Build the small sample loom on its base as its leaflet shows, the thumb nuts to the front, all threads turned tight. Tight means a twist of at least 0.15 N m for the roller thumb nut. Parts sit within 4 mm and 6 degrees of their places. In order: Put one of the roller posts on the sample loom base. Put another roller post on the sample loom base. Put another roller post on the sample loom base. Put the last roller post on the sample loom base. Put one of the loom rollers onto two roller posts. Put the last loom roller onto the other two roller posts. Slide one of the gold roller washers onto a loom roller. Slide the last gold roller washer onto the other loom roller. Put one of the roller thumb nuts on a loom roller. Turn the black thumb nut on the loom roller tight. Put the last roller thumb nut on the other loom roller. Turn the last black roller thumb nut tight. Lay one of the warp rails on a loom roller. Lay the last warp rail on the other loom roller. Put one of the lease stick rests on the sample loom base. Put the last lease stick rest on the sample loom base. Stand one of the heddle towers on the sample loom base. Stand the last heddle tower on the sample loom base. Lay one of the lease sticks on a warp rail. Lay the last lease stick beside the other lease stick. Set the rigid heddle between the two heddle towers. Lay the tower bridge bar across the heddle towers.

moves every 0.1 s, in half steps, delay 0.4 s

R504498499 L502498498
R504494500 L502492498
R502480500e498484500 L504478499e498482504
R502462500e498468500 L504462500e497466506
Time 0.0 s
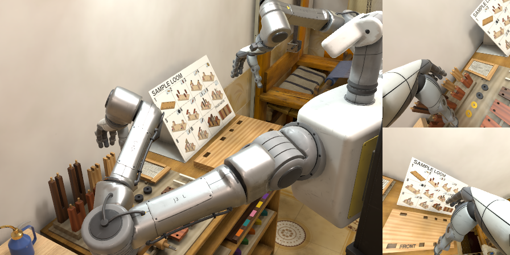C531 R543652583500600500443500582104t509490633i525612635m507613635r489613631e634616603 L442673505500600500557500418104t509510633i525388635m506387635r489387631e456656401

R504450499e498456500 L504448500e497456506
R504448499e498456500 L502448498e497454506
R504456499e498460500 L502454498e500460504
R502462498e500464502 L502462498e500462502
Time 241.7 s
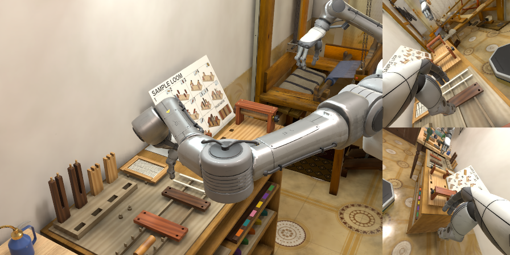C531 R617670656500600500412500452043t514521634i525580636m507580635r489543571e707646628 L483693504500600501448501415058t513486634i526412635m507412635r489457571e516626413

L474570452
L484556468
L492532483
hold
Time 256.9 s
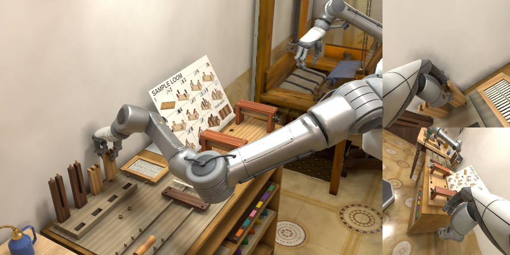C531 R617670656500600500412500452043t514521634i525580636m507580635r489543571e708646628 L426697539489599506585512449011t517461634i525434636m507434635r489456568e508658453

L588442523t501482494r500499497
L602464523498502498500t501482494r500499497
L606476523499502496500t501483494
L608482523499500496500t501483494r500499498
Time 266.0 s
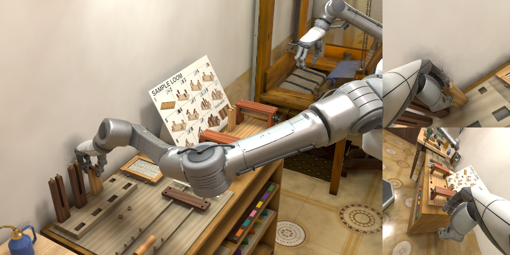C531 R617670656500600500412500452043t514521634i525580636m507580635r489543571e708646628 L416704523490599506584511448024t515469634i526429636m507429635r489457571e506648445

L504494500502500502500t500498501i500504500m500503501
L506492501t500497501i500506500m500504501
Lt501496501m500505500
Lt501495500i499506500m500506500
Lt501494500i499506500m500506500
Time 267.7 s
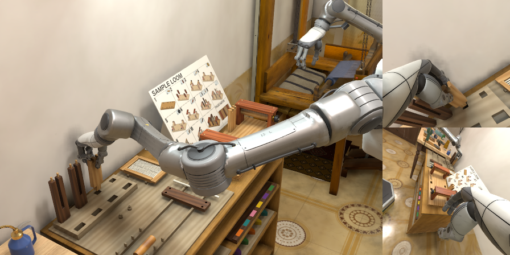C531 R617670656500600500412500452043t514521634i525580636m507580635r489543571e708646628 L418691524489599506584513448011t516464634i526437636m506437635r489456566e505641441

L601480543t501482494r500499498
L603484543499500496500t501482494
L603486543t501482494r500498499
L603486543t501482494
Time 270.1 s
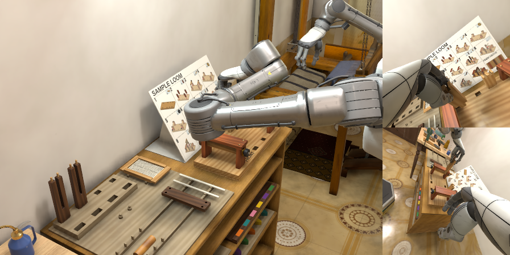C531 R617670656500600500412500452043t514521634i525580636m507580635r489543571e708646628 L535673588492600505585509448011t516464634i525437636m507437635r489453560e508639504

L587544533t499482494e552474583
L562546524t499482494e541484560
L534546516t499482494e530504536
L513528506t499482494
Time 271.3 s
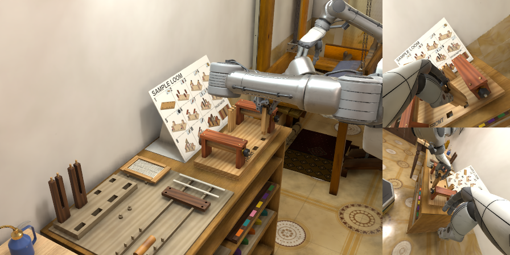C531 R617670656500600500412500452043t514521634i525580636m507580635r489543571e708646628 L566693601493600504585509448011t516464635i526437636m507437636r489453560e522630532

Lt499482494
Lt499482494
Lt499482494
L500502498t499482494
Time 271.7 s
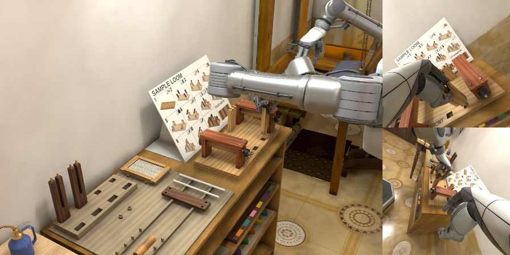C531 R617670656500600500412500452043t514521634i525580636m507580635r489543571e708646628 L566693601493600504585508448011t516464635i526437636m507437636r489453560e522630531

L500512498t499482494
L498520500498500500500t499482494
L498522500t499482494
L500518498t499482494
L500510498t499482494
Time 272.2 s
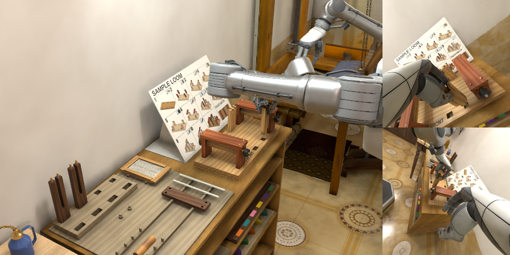C531 R617670656500600500412500452043t514521634i525580636m507580635r489543571e708646628 L566694602493600504585509448011t516464635i526437636m507437636r489453560e522631531

L500506498t499482494
L500508496t499482494
L500512496t499482494
L500516498t499482494
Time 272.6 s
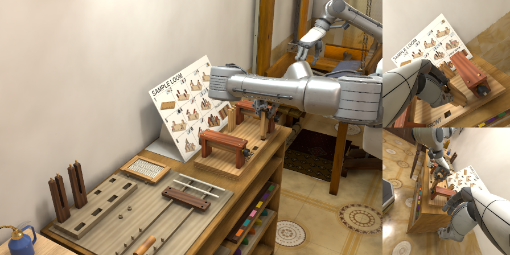C531 R617670656500600500412500452043t514521634i525580636m507580635r489543571e708646628 L565698602493600503585508448011t516464635i526437636m507437636r489453560e523633531

L500518498t499482494
L499518496t499482494e504506502
L499514496t499482494
Lt499482494
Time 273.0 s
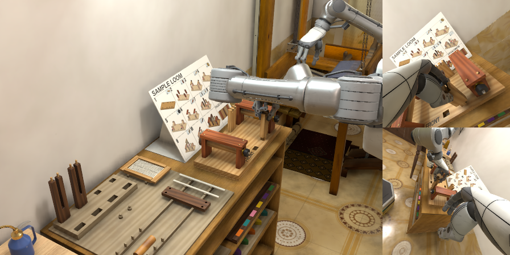C531 R617670656500600500412500452043t514521634i525580636m507580635r489543571e708646628 L565701602493600503585508448011t516464635i526437636m507437636r489453560e523635531

Lt499482494m499508496
Lt499482494
Lt499482494
Lt499491497i499504498m500504498
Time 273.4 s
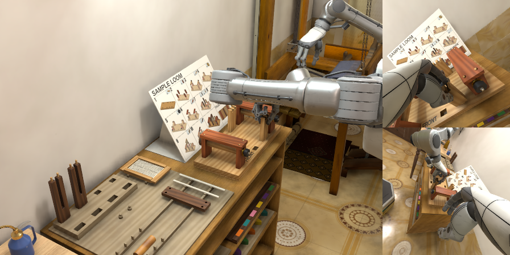C531 R617670656500600500412500452043t514521634i525580636m507580635r489543571e708646628 L565705602493600503585508448011t516464635i526437636m507437636r489453560e524636531

L500500498498500500500t500499500i500501500m501500500
Lt500501500i500499500m500499500
hold
L499484496t500501500i500499500m500499500
L499458494i500499500m500499500
L484436482502500500500t499504500i500495500m500495500
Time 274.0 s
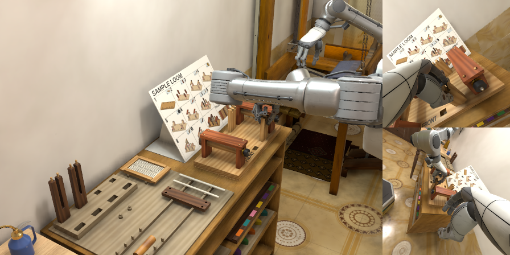C531 R617670656500600500412500452043t514521634i525580636m507580635r489543571e708646628 L565704602493600503585507448013t516465635i526436636m507436636r489453560e524636532

L463430461i500494500m500494500r500502505e461456461
L438442446e447452439
Re496496501 L417464441t500500499m500498500r500501506e441464420
L405480440r500501506e443472406
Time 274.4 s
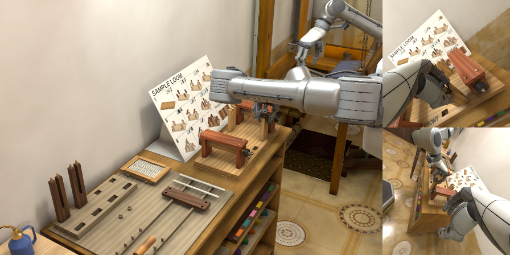C531 R617670657500600500412500452043t514521634i525580636m507580635r489543571e708646628 L565699601493600503585507448016t516467635i526435636m507435636r489453560e521632530

L403486440r500501505e450474403
L403486440r500502504e456476400
L402484442r500501502e462474399
L402486442e469474395
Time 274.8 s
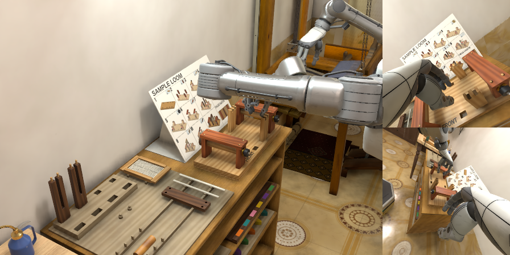C531 R617670656500600500412500452043t514521634i525580636m507580635r489543571e708646628 L551689591493600504585508448024t515470635i526429636m507429636r489455566e509624514

L403486440502500502500e477472394
L402484442e485470397
L402486442e492472402
L404486442e499474409
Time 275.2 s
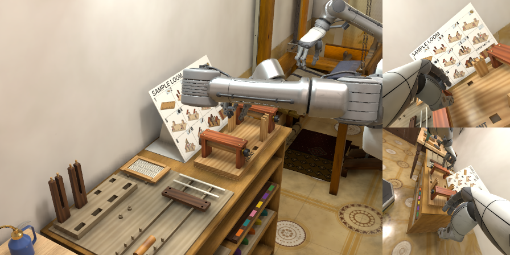C531 R617670656500600500412500452043t514521634i525580636m507580635r489543571e708646628 L530686578493600503585508448024t515469634i526429636m507429636r489457571e501618491

L404484442e503470412
L403486440
L403484440502498502500
L404486442
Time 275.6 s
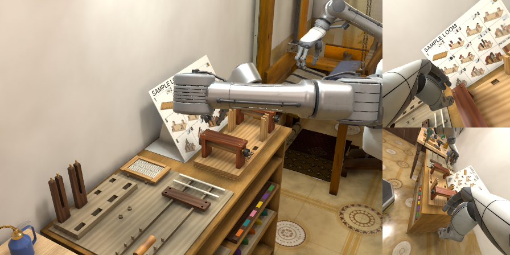C531 R617670656500600500412500452043t514521634i525580636m507580635r489543571e708646628 L509684566492600504585509448024t515469634i526429636m507429636r489457571e499612469

L406486442
L404484442
L404484442
L404484442502500502500
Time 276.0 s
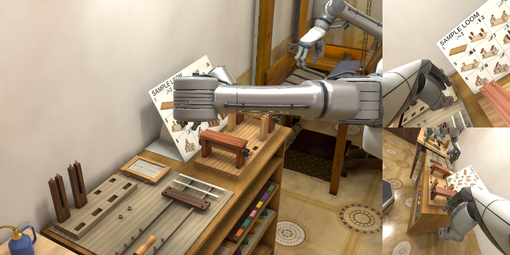C531 R617670656500600500412500452043t514521634i525580636m507580635r489543571e708646628 L488681554492600504585509448024t515469634i526429636m507429636r489457571e501606451

L404484442e514482469
L404484442e511486479
L406482444e508490483
L406484442e505494491
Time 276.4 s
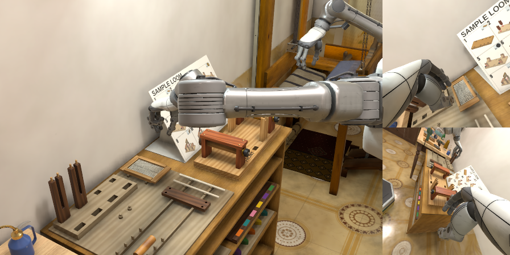C531 R617670656500600500412500452043t514521634i525580636m507580635r489543571e708646628 L468678542492600504585509448024t515469634i526429636m507429636r489457571e505602440

L406484442e502496496
L406484442502500502500e500498502
L404482444
L406484442
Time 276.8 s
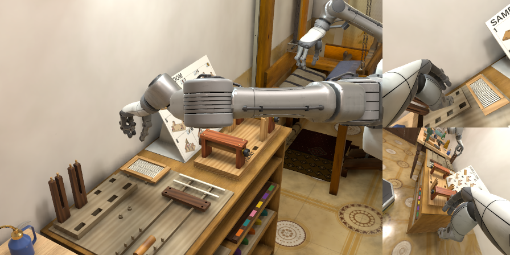C531 R617670656500600500412500452043t514521634i525580636m507580635r489543571e708646628 L447675530491600505585510448024t515469634i526429636m507429636r489457571e507599435

L406484444
L414494449500498504500
L425514456
L447536471
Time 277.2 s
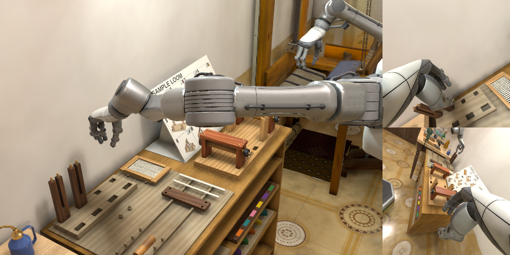C531 R617670656500600500412500452043t514521634i525580636m507580635r489543571e708646628 L426672518491599506585510448024t515469634i526429636m507429636r489457571e507599436

L473554489500500502500
L494564499
L502568500e486532529
L504560500
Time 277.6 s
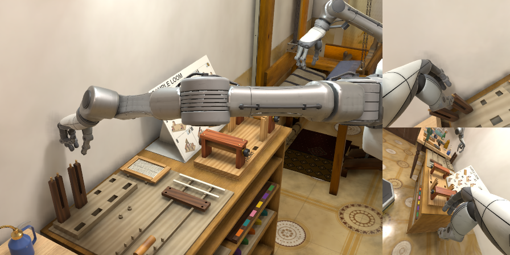C531 R617670656500600501412500452043t514521634i525580636m507580635r489543571e708646628 L408674507490599506585511448024t515469634i526429636m507429636r489457571e504603442

L504548500
L504532499
hold
hold
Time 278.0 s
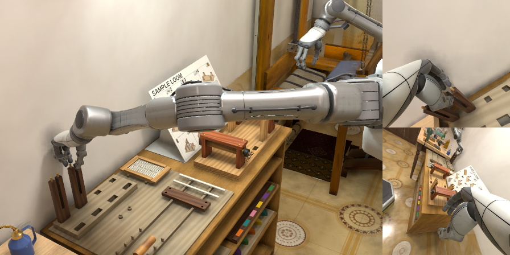C531 R617670656500600500412500452043t514521634i525580636m507580635r489543571e708646628 L406686507490599506585512448024t515469634i526429636m507429636r489457571e502607445

hold
L504498500
L504498500t500499500i500503499m500503499
L506496501t501496500i500507499m500506499
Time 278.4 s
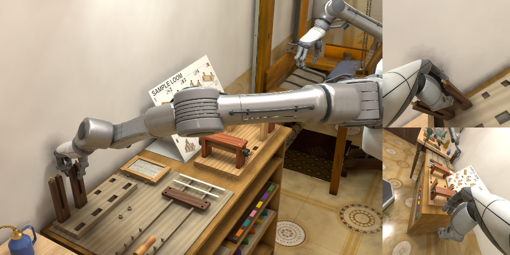C531 R617670656500600500412500452043t514521634i525580636m507580635r489543571e708646628 L406693507490599506585512448024t515469634i526429636m507429636r489457571e502611447

L508494501
Lt501496500m500504500
Lt501497500i499504500m500504500
L504496500t501497500m500504500
Lt500501500i500499500m500502500
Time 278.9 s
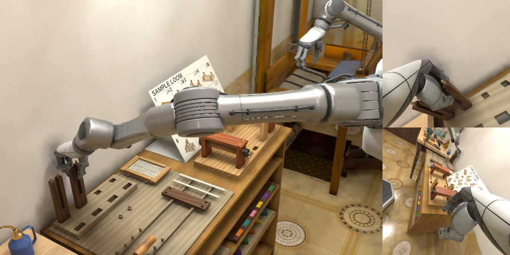C531 R617670656500600500412500452043t514521634i525580636m507580635r489543571e708646628 L406693507490599506585512448016t516466634i526435635m507434635r489457571e502611447

Lt500494498i500501499m500501499
L504494499t501487496i499504498m499504498r500500497
L504480499t502482494i498508497m499506496
L504458500t501484495m499507497r500500497
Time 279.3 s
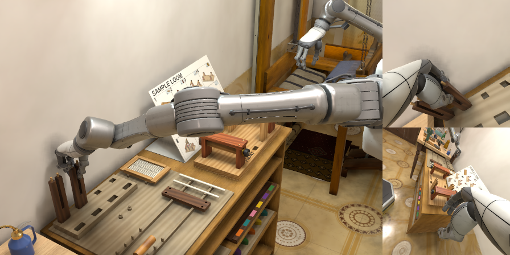C531 R617670656500600500412500452043t514521634i525580636m507580635r489543571e708646628 L406693507490599506585512448013t516466635i526437635m507437635r489457571e502611447

L509436505t501485496r500500497
L517420510t501486496r500500497
L528408518t501486495r500500497
L541404525t501486495r500499497
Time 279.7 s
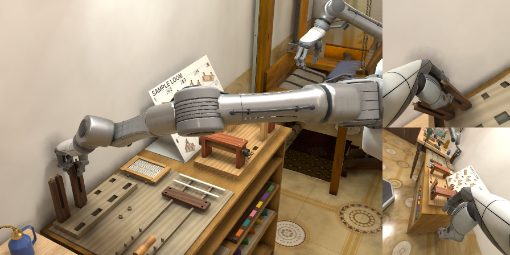C531 R616670656500600500412500452043t514521634i525580636m507580635r489543571e708646628 L406689507490599506585512448010t516463633i525436635m506437634r489457568e502609446

L562420536t500486495r500499497
L581444546498500498500t500486495r500499497
L594466554t500486495e510478487
L600480557t500486495r500499498
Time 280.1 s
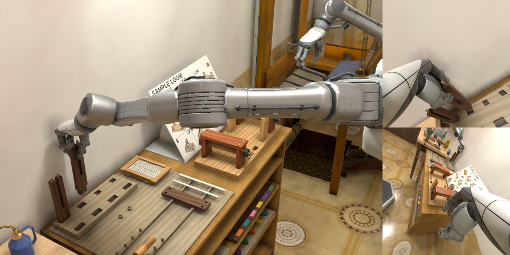C531 R617670656500600500412500452043t514521634i525580636m507580635r489543571e708646628 L411672511489599506585512448010t516463634i525436635m506437635r489456565e505601440

L603486559t500486495
L602488557500502496500t500486496r500498499
L602488557t500486496
L602488557t499486496
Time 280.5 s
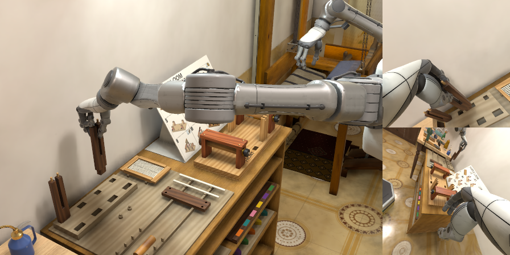C531 R617670656500600500412500452043t514521634i525580636m507580635r489543571e708646628 L429663522489599505585512448010t516463634i525436635m506437635r489455561e508596435

L604490557498500498500t499486495
L604488557t499486495e488496533
L602488559499500496500t499486495
L599488561t499486495
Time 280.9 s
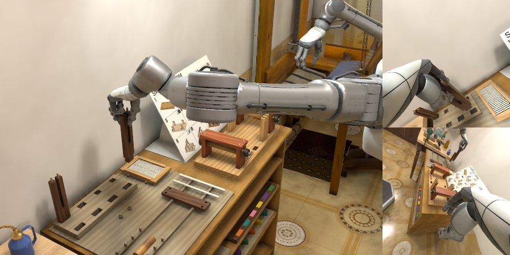C531 R617670656500600500412500452043t514521634i525580636m507580635r489543571e708646628 L448661532490599505585511448010t516463634i525436635m506437635r489453560e509595434

L599492561t499486495
L597492564t499486495
L592492568t499486495e482502578
L590492572t498486495
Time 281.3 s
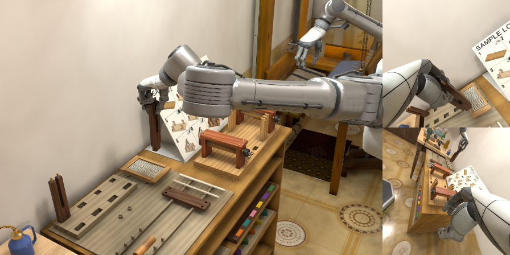C531 R617670656500600500412500452043t514521634i525580636m507580635r489543571e708646628 L471659546492600505585510448010t516463634i525436635m506437635r489453560e506595441

L588494573t498486495
L587496577t498486495
L583496579t498486495e496504610
L581498581498502498500t498486495e502502611
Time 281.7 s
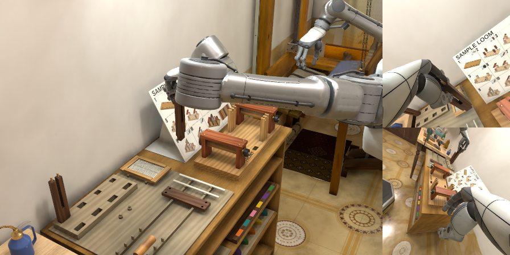C531 R617670656500600500412500452043t514521634i525580636m507580635r489543571e708646628 L490657560492600505585509448010t516463634i525436635m506437635r489453560e502596456

L579502580t498486496e510506614
L575512580t498486496e514514611
L565534579502500500500t498486495e517528605
L553556573t497486495e522542601
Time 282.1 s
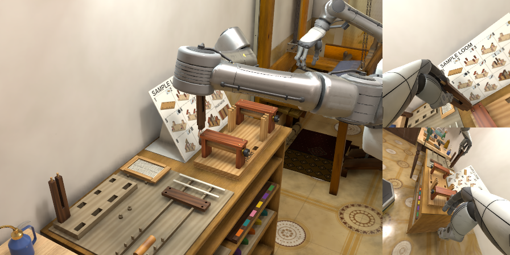C531 R617670656500600500412500452043t514521634i525580636m507580635r489543571e708646628 L508657577493600504585508448010t516463633i525436635m506437635r489453560e501597478

L540576565t497486495e521552587
L527584556t497486495
L517578538t497486495
L511562522t497486495
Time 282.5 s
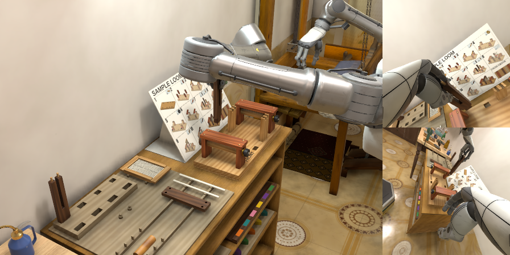C531 R617670656500600500412500452043t514521634i525580636m507580635r489543571e708646628 L522664594493600504585508448010t516463634i525436635m506437635r489453560e505601500

L505536507t497486495
Lt497486495
Lt497486495
Lt496486495
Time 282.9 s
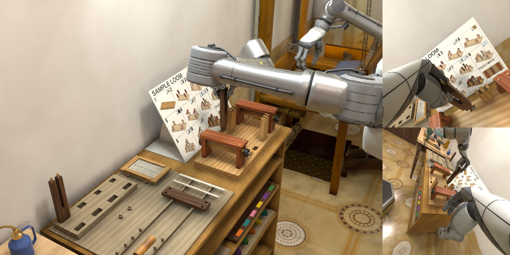C531 R617670657500600500412500452043t514521634i525580636m507580635r489543571e708646628 L526680604493600504585508448010t516463634i525436635m506437635r489453560e508612512

L499500496t496486495
L497506496500506502500t496486495
L495514495502510502500t496486495
L495520495t496486495
